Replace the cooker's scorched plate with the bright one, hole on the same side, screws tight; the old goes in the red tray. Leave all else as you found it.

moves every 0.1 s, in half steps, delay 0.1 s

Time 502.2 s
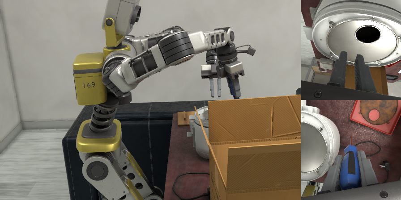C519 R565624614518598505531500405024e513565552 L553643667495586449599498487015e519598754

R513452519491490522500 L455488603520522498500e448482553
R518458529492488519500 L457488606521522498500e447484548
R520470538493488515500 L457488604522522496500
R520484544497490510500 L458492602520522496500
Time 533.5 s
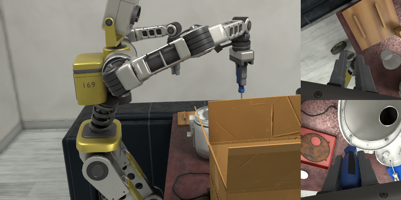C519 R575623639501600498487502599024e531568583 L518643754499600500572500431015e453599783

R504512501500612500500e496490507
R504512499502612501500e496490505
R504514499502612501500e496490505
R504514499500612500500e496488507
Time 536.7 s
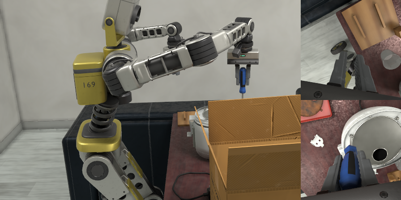C519 R575623637499600503401499513024e532575578 L518643754499600500572500431015e453599783

R500500500501386496500e501506498
R502500501501386496500
R502500501501386496500
R500500500501388496500
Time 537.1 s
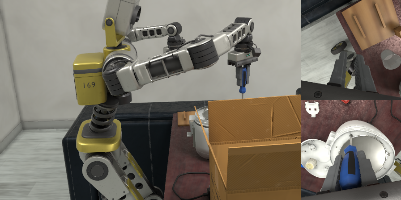C519 R576623637500600503424502435024e533577577 L518643754499600500572500431015e453599783

R500500500499388496500
R499500502499388496500
R499502502501400496500
R500502500501418498500
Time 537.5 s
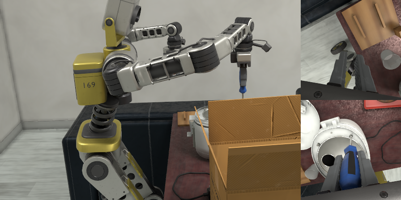C519 R576623637500600504507504400024e534581577 L518643754499600500572500431015e453599783

R500502500499452497500
R499504502500482500500
R500508500500496500500
R500512500
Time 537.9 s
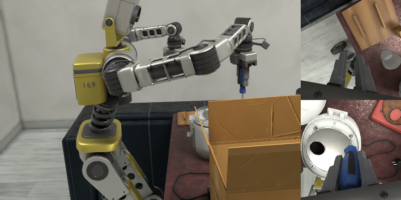C519 R576623637500600503536503407024e534581577 L518643754499600500572500431015e453599783

hold
hold
R500512500499522502500
R499512502499538502500e498494499
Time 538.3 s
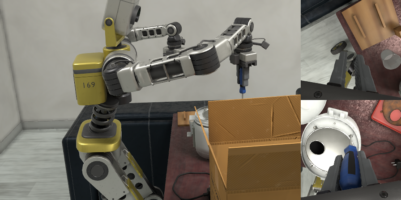C519 R575623637500600504537503407024e534581577 L518643754499600500572500431015e453599783

R500512508493530502500
R500512515487516502500
R500512513489524501500
R499512504498542499500
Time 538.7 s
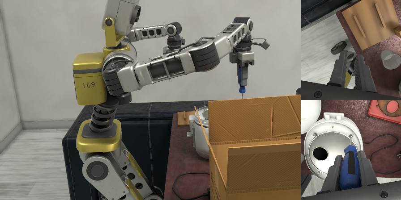C519 R575623639500600497516497401024e535579582 L518643754499600500572500431015e453599783

R499512489508560500500
R499512483515574500500
R499512489509590499500
R499512497502604501500
